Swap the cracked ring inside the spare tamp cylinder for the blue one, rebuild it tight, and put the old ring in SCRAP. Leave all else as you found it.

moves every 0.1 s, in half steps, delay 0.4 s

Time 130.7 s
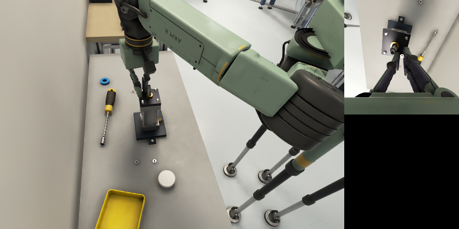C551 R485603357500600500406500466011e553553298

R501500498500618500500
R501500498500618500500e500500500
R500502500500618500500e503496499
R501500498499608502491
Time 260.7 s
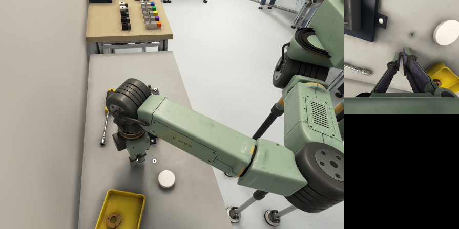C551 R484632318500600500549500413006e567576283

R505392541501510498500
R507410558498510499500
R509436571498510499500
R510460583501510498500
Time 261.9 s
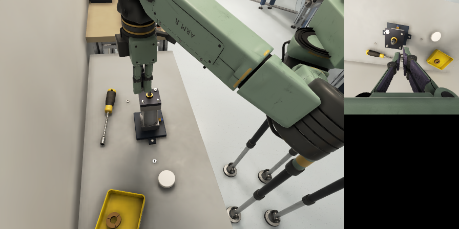C551 R487590346500600499532499405006e557554295

R501506498
R500500500
hold
hold
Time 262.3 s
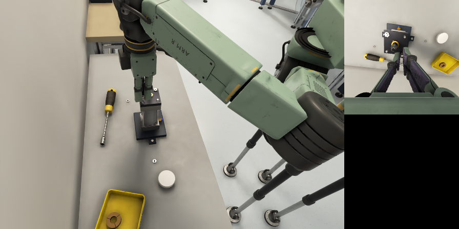C551 R487599347500600500531500405006e556559293

R500504500
R498508499500494500500
R498510499500456500500e507482504
R500508500500422500500
R500504500500440500500
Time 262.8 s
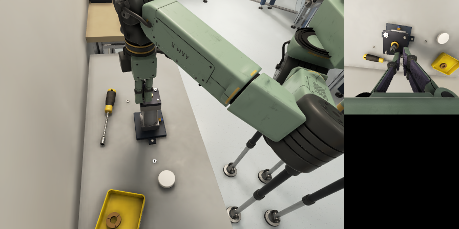C551 R487600347500600500531500405006e557560292

R500502500500478500500
R500504500
hold
hold
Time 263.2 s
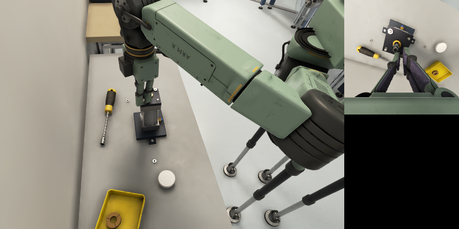C551 R487602347500600500559500419006e558557293

R502500501500548500500
R502500501500596500500
R504500502500614500500
R503500499500612500500
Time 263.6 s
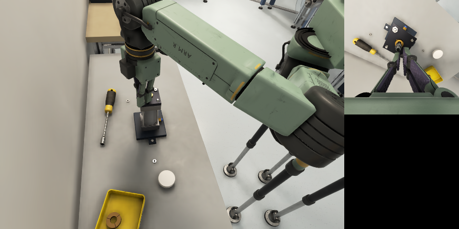C551 R487602347500600500567500425006e558556293

R503500499500612500500
R503500499500598500509e496514498
R501500498500518500500
R501500498500434500500e514466503
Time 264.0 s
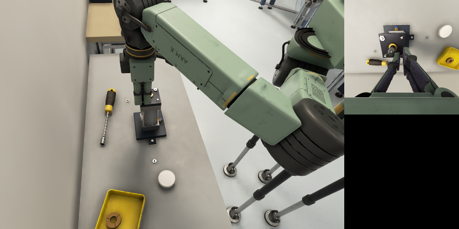C551 R487602347500600500496500400006e555564292

R501500498500396500500
R500500500501386498500
R499500502501386498500
R499500502500402500491
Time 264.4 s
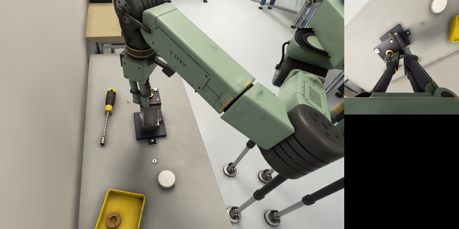C551 R487602346500600500479500402015e556563292

R499498502499480502500
R499500502500564500500
R499502502502606501500e488532493
R499502502502612501500
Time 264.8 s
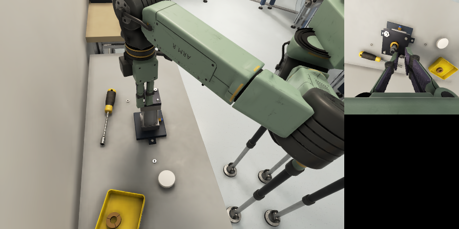C551 R487602347500600500556500417015e559555293

R499502502500614500496
R503502499500600500507
R501500498500520500500
R501500498500434500500
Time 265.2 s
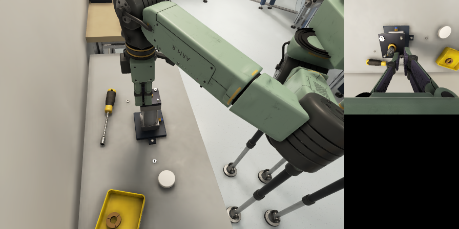C551 R487602347500600500496500400008e557561292

R500500500500394500500
R500500500501388498500e515462506
R499500502501388498500
R500500500500402500492
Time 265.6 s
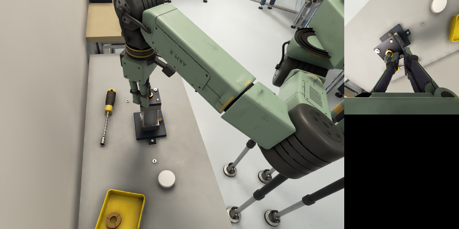C551 R487602346500600500480500402015e556563292

R499500502500482500500
R499500502500568500500
R499500502502604501500
R504500502502612501500e490534493
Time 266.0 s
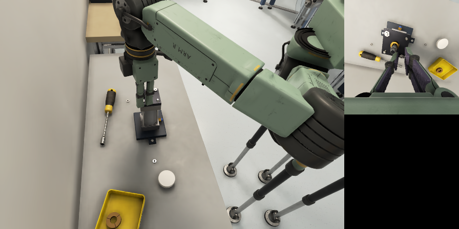C551 R487602347500600500557500418014e559555293

R503500499500614500500
R503500499500598500508
R501500498500520500500
R501500498500434500500
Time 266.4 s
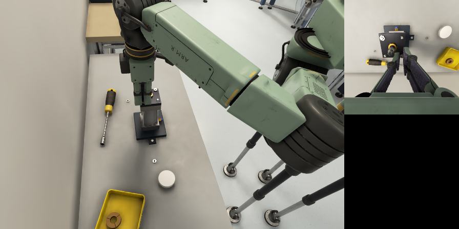C551 R487602347500600500496500400007e557562292

R500500500500396500500
R500500500500388500500e515460506
R499500502500388500500
R499500502500404500491
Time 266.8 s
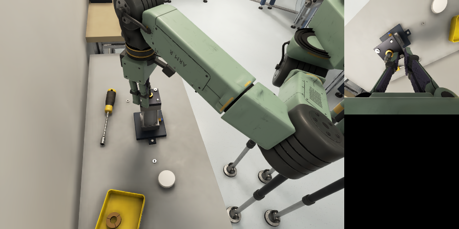C551 R487602346500600500480500402015e556563292

R499500502500480500500
R500500500500566500500
R502500501500608500500
R502500501500614500500e488534493
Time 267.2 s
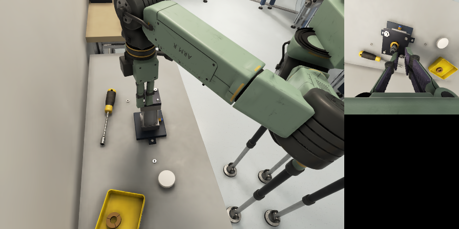C551 R487602347500600500556500417014e559555293

R503500499501616498500
R503500499501598498508
R501500498500520500500
R501500498500434500500
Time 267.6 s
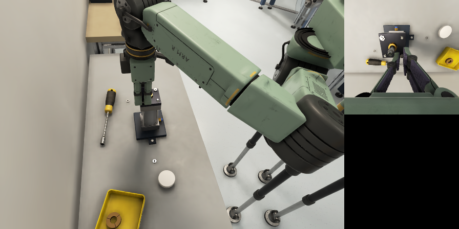C551 R487602347500600500496500400007e556562292

R501498498500394500500
R500500500500388500500e517460507
R499500502500388500500
R499500502500404500492
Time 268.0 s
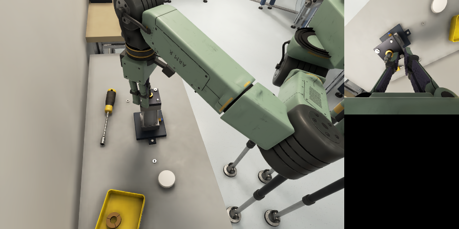C551 R487602346500600500480500402015e556563292

R499500502502484501500
R499500502500566500500
R501500503500604500500
R502500501500612500497e488534493
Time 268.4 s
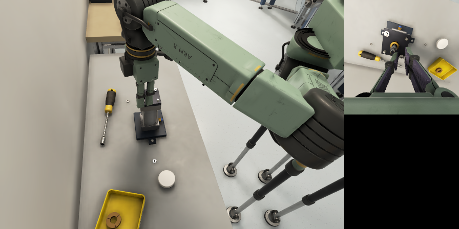C551 R487602347500600500556500417014e559555293

R503500499500616500500
R503500499500598500508
R501500498501520498500
R501500498501434498500
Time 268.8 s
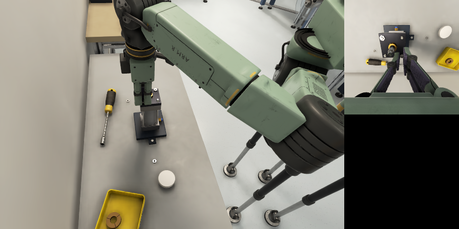C551 R487602347500600500496500400007e556562292

R500500500500396500500
R499500502500386500500e518458505
R499500502500386500500
R500498500500404500491
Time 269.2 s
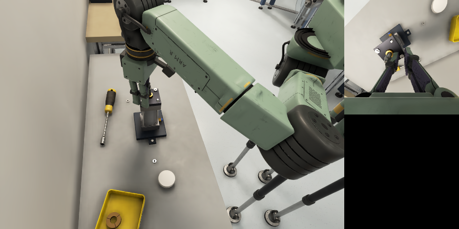C551 R487602346500600500479500402015e556564292

R500500500500480500500
R499500502500564500500
R499500502500604500500
R502500501500614500500
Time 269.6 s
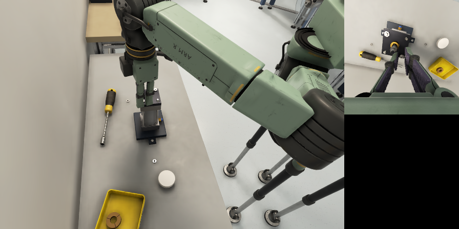C551 R487602347500600500556500417015e559556293

R503500499500616500500
R503500499500606500500e490528497
R503500499500566500500
R502500501500524500500
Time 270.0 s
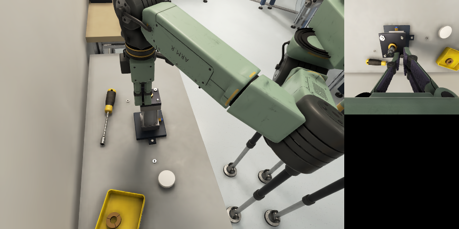C551 R487602347500600500497500400007e556562292

hold
hold
R501500498501452498508
R499500497501404498500
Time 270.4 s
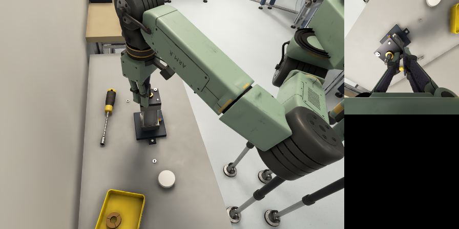C551 R487603347500600500447500415007e555566291

R501500498498386499500
R501500498500388500500
R500500500500384500500e517458507
R500500500500402500492
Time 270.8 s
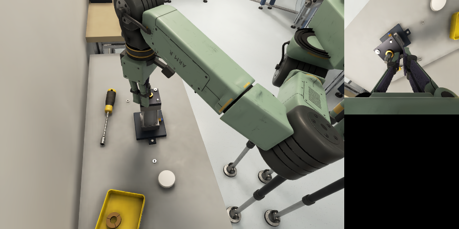C551 R487603346500600500479500402012e556564292

R499498502500480500500
R499500502500568500500
R500500500500606500500
R503500499500612500500
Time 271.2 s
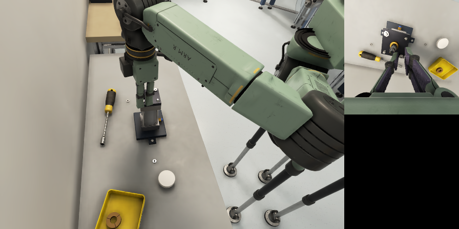C551 R487603346500600500557500418015e559556293

R503500499500614500500e489534494
R503500499500596500508
R501500498501520498500
R499500497501434498500
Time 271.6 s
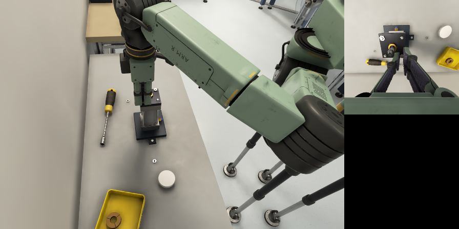C551 R487602347500600500506500400008e557560292

R499500497500396500500
R500500500500388500500e516462504
R501500503500388500500
R501500503500402500491
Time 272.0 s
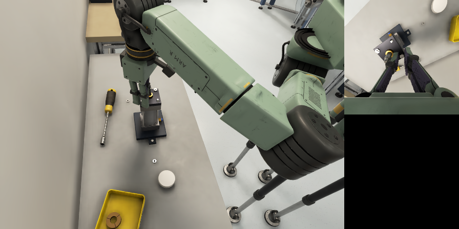C551 R487603346500600500480500402015e556564292

R499500502500480500500
R499500502500566500500
R500500500500606500500
R503500499500614500500e487534495
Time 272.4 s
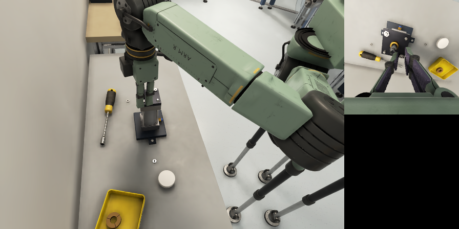C551 R487603346500600500550500413016e558558292

R503500499500612500500
R503500499500596500508
R501500498500518500500
R499500497500436500500
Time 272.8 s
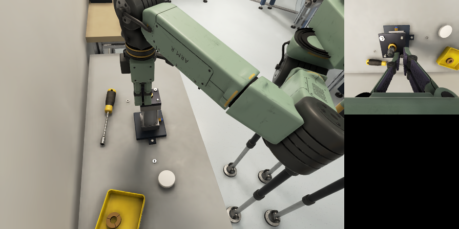C551 R487603347500600500506500400007e557561292

R501500498501396498500e513462505
R500500500501388498500
R499500502500386500500
R499500502500402500491
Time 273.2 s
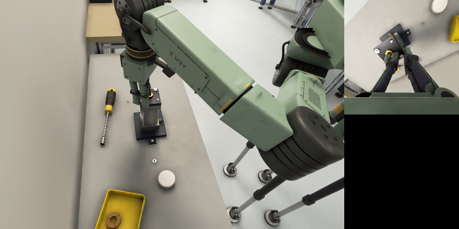C551 R487603346500600500480500402015e556564291

R499498502500482500500
R499500502500566500500
R502500501500606500500
R503500499500612500500
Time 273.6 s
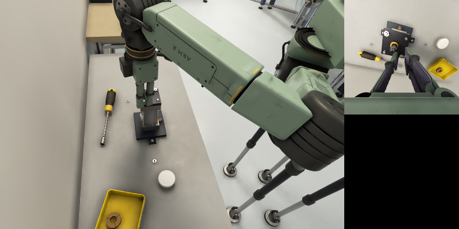C551 R487603346500600500556500417014e559556293

R503500499500612500500e488532496
R503500499500598500508
R501500498500520500500
R499500497500436500500
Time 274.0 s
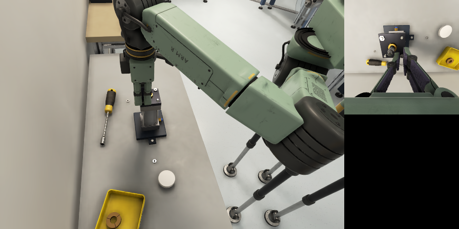C551 R487603347500600500506500400007e557561292

R501500498500396500500
R500500500501388498500e515460506
R499500502501388498500
R499498502500404500492
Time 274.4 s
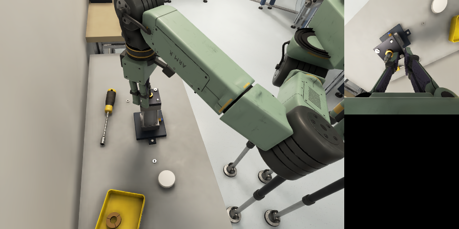C551 R487603346500600500480500402015e556564291

R499500502500480500500
R499500502500566500500
R500500500500606500500
R503500499502616501497
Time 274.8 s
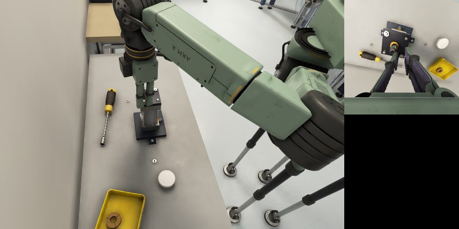C551 R487603346500600500550500413015e558558293

R503500499502612501500
R503500499500596500508e493524496
R501500498500518500500
R501500498500434500500
